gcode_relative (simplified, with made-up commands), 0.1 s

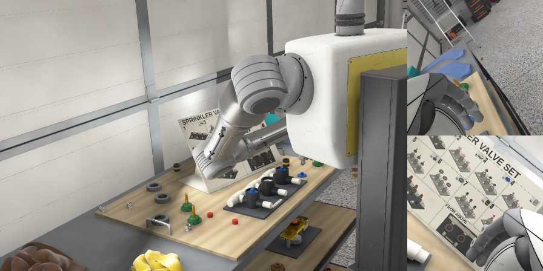R 597 -305 193, 0 0 -100, 95 31 0, 31, tips 15 27 134, 26 75 135, 7 75 135, -11 43 71. L 458 -244 137, 0 0 -100, -43 90 0, 37, tips 14 -24 134, 26 -77 135, 6 -78 135, -11 -43 71. Base. Camera -700 833 741, 83 -47 -30, -52 -85 -7

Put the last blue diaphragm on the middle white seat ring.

T1 G91 G1 X-3.9 Y-1.9 Z-18.1 A0.0 B0.0 C3.9 S27.9
T1 M100 (thumb) -0.6 -6.7 0.8
T1 M100 (index) 0.0 2.5 1.7
T1 M100 (middle) 0.0 1.5 0.8
T1 M100 (ring) -1.0 0.0 2.9
T2 G91 G1 X10.0 Y20.0 Z-1.7 A0.0 B0.0 C0.7 S39.0
